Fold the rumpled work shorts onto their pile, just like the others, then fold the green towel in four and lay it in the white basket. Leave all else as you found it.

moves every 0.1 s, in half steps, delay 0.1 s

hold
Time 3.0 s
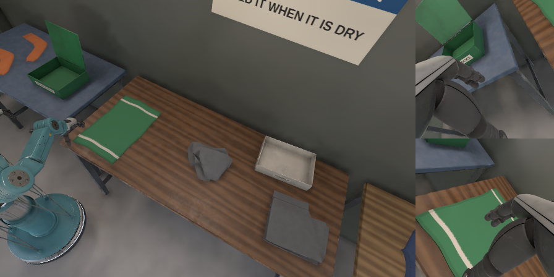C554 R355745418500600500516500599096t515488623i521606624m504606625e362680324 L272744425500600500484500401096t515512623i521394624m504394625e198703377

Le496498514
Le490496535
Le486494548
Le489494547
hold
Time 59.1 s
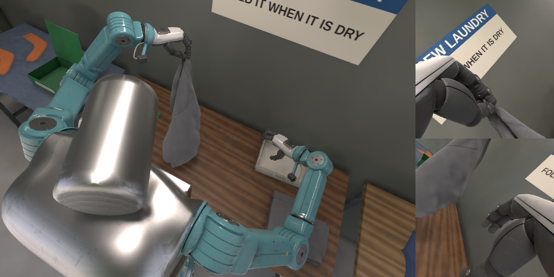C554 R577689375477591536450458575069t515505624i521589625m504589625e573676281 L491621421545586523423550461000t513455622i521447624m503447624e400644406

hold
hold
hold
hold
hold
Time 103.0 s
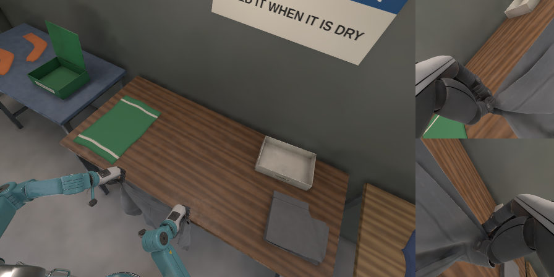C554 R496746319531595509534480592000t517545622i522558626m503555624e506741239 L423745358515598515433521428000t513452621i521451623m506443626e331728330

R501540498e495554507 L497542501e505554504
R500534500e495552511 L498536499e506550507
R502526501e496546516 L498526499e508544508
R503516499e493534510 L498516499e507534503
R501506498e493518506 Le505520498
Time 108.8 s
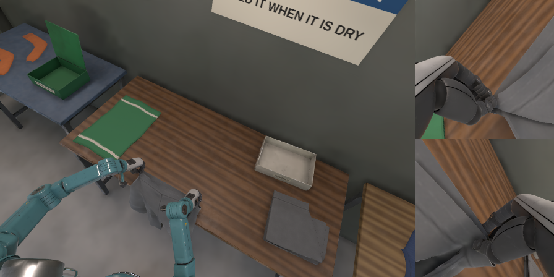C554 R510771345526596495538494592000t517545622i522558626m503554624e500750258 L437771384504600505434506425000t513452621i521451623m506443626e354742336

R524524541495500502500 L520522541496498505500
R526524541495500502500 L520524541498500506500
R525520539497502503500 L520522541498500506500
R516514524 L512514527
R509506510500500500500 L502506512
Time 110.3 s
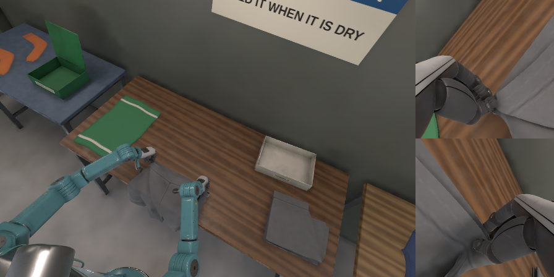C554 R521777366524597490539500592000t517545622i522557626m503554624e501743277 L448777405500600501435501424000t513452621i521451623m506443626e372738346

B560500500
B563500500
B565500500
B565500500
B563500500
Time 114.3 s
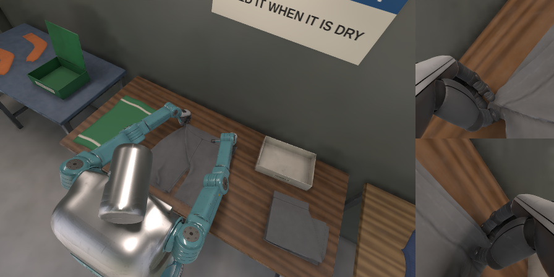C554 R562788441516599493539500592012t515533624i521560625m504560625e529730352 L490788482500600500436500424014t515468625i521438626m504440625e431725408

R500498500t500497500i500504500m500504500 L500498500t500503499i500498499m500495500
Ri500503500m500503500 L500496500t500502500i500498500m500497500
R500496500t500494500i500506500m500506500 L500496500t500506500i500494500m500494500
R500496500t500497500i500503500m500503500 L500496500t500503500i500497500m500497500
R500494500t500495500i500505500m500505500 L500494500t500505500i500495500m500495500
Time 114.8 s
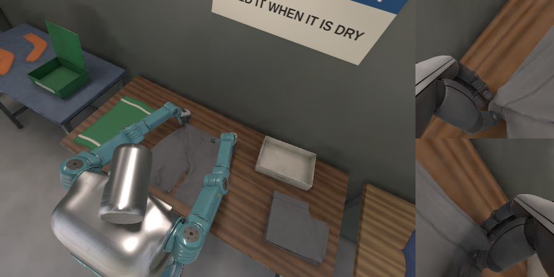C554 R562787441516599493539500592022t515528624i521565625m504565625e529730352 L490787482500600500435500424022t515471624i521434625m504435625e430726408

R500494500 L500494500
R500492500 L501492498
R501484498t500498500i500502500m500502500 L498484499t500503500i500498500m500498500
R505466493502494505500t500494500i500505500m500506500 L494468499500504500500t500506500i500495500m500494500
R509452489503490508500i500505500m500505500 L486452496500506500500i500495500m500495500
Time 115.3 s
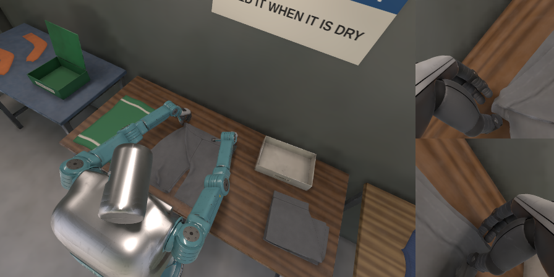C554 R562784441515599493539500592030t515524624i521570625m504570625e530731352 L490784482500600500435500424030t515476624i521430625m504430625e428727409

R514444487504488510500 L483444495500508500500
R514446482504486510500 L480446496500508500500t500502500i500498500
R517456460501478509500t500494500i500506500m500505500 L471454496498516499500t500506500i500495500m500495500
R519470434499470506500t500495500i500505500 L463464495498522499500i500495500
R523474421498466504500 L458468495500524500500
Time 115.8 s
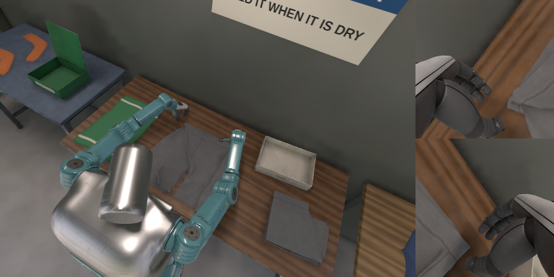C554 R566772434508600498524500597044t515517624i521577626m504576625e540734344 L484771480500600500428500431044t515483624i521424626m504424625e417729413

R524474419498466504500m500502500 L458468495500524500500m500498500
R523474421498464504500 L458468495498526499500
R523474421498464504500 L458470495498526499500
R523474421498466504500 L458468495500526500500
R523474421498466504500 L458468495499524502500
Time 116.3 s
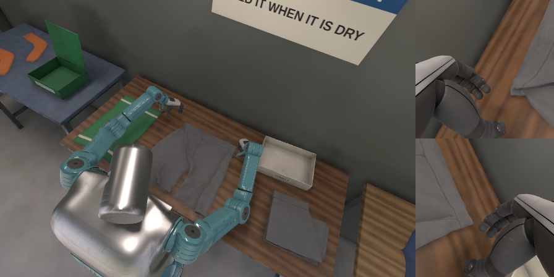C554 R572765414506600500493501600049t515515624i521579625m504579625e552741328 L473763479501600500414501449050t515486624i521421626m504421625e406728416

R523476421498464504500 L458468497499524502500
R523474421498464504500 L458468497500524500500
R523474421496466505500 L458468495498526499500
R525474421496466505500 L458468495498526499500
R525474421498466504500 L458468495500524500500
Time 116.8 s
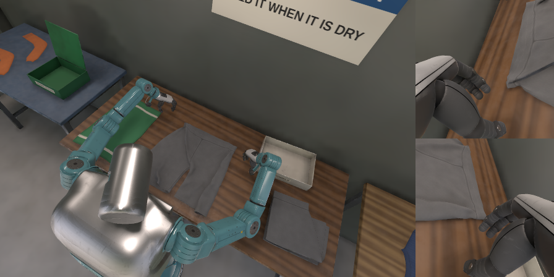C554 R577758393504600500463501593049t515515624i521579625m504579625e561740314 L462755478500600500405500470050t515486624i521421626m504421625e398725417

R523474421498466504500 L458468495499524502500
R523474421498466504500 L458468495499526502500
R525476421498464504500e527468457 L458468497498526499500
R524476423498464504500e532456451 L458468497500524500500
R522476429498470504500e528456455 L463472495500522500500
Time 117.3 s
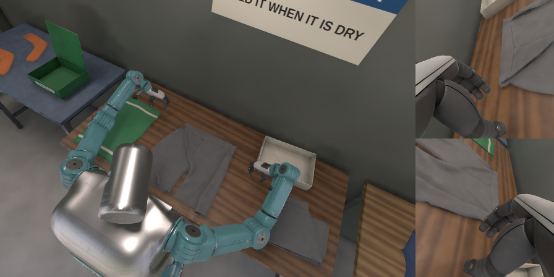C554 R584751373502600501435500576049t515515624i521579625m504579625e567735304 L451746477501600500400501492050t515486624i521421626m504421625e394720419

R513484455498482504500e515472474 L477484497
hold
L499500502499500502500
hold
Rt500501500i500499500m500499500
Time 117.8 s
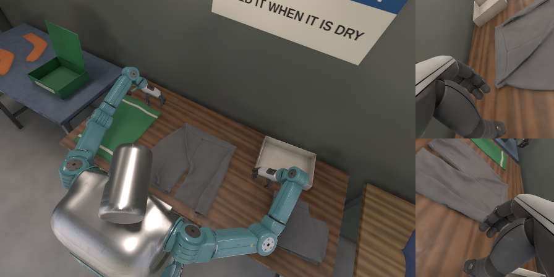C554 R586748365500600500427500568049t515515624i521579625m504579625e571729297 L447743476500600500400500500050t515486624i521421626m504421625e393717420

R484506491498500499500m500498500e502502479
R460516476498498499500t501512499i500493499m500496499e503504447
R441522464498498499500t500503500i500497500m500497500
R434524461498498499500t501508499i500494499m500497499
R433524463498498499500t502520495i499486497m500492498
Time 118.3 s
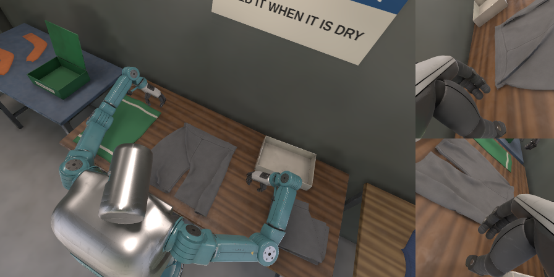C554 R577752360501600499427501568039t515521624i521574625m504576625e571730289 L447743476500600500400500500050t515486624i521421626m504421625e393717420

R434524465t500498500i500500501m500499500
R435524464500498500500i500504501
R435524464498498499500
R435524464498498499500
R435524464498498499500
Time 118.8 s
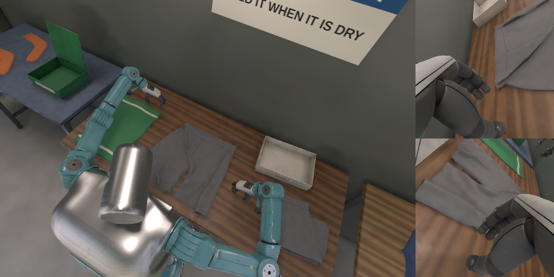C554 R560758350503600498426504567039t515520624i521574625m504574625e569731273 L447743476500600500400500500050t515486624i521421626m504421625e393717420

R435524464
R435524464500496500500
R437524464498496499500
R437524464
R453518473
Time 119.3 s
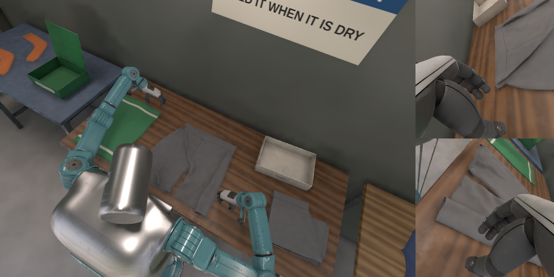C554 R543764340505600497424505565040t515519624i521574625m504574625e566729260 L447743476500600500400500500050t515486624i521421626m504421625e393717420

R478508486
hold
R500500500
hold
R496504500500498500500
R476516505499496502500
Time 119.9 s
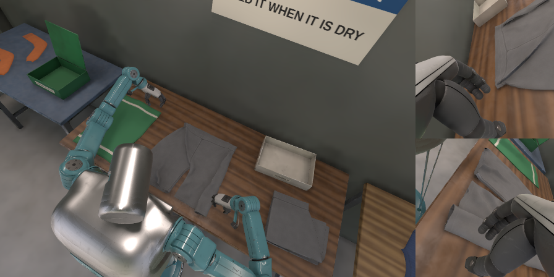C554 R539766338504600497424505565040t515519624i521574625m504574625e564729257 L447743476500600500400500500050t515486624i521421626m504421625e393717420

R458526512501492503500
R448530515503492503500
R446532514503492503500
R447532512503492503500
R447532512503492503500
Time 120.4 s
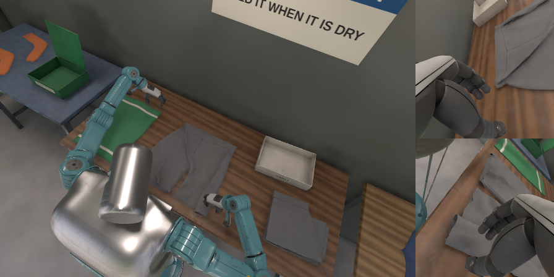C554 R528772340502600498420503560040t515519624i521574625m504574625e563735261 L447743476500600500400500500050t515486624i521421626m504421625e393717420

R446532514503492503500
R451532514503492503500
R468530508502494501500
R486528503
R494528499
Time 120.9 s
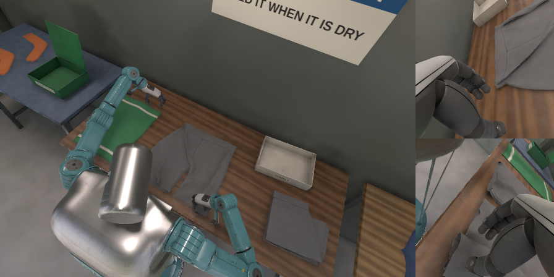C554 R516781343500600500416500555040t515519624i521574625m504574625e559746266 L447743476500600500400500500050t515486624i521421626m504421625e393717420

R494528499
R493528501
R495524502
R497514501
R500506500
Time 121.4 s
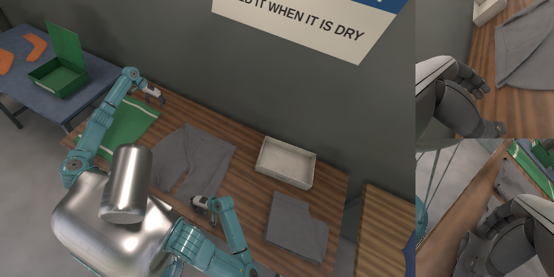C554 R514788344500600500416500555040t515519624i521574625m504574625e557749266 L447743476500600500400500500050t515486624i521421626m504421625e393717420

hold
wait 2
Rt500501500i500499500
Rt501516497i500490498m500495499
Rt502529492i499481495m500491497
Rt503535488i499477493m500488497
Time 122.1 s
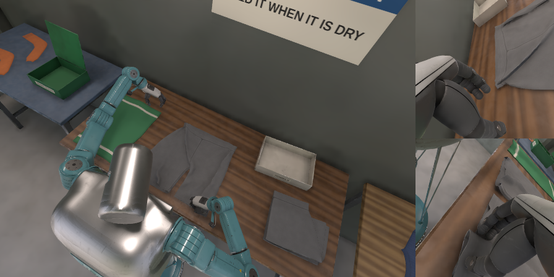C554 R514788344500600500416500555036t515522624i521572625m504574625e556749266 L447743476500600500400500500050t515486624i521421626m504421625e393717420

Rt503528488i499481493m500488497
Rt501511496i500491498m500492499
Rt501508498
Rt500503500i500493499m500499501
Ri500493499m500499501
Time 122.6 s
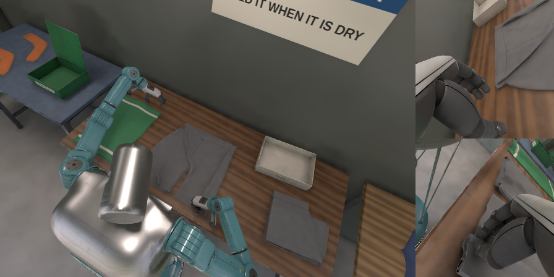C554 R514788344500600500416500555000t517545619i521558623m504560622e556749266 L447743476500600500400500500050t515486624i521421626m504421625e393717420

Rt500500501i500495499m500499501
Rt500503500i500493499m500498501
Rt500503500i500494498
Rt501513495i499488495m500495498
Rt502516493i499486494m500493498
Rt503523488i499480491m501491496
Rt503525486i499479490m501491496
Rt504526486i500478490m501490496
Ri500477489
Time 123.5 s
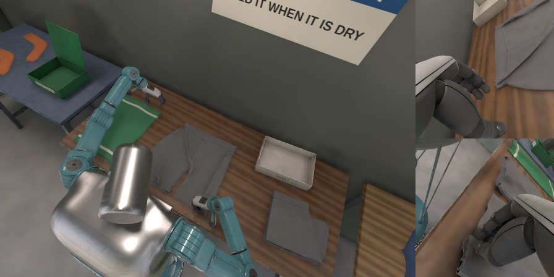C554 R514788344500600500416500555000t517544621i521557624m504557624e556749266 L447743476500600500400500500050t515486624i521421626m504421625e393717420

Rt503526485
Rt504527485i499476489m500490496
hold
hold
Rt503528484i498475487m501491495
Ri498474488
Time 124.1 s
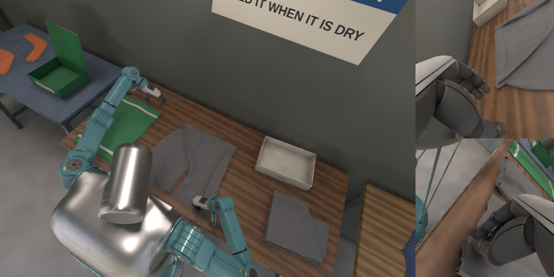C554 R514788344500600500416500555000t517545621i521557625m504553623e556749266 L447743476500600500400500500050t515486624i521421626m504421625e393717420

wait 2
Rt504529484i499474487
R500496500m501491496
R503488497
R506480496t504530483
R508476497i498473487m501490495e505492498
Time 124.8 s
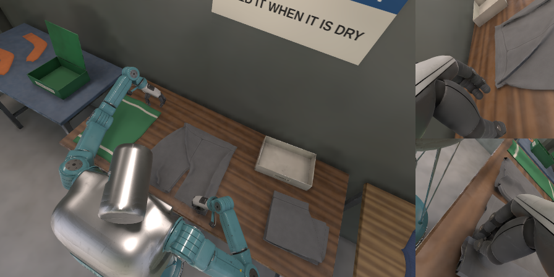C554 R515787343500600500416500555000t517545622i521557626m504552624e557748266 L447743476500600500400500500050t515486624i521421626m504421625e393717420

R509474495
R512478492505500498500i498472486
R516480487509500495500t504531482
R520482484509500493500m501490494
R520482484509500493500
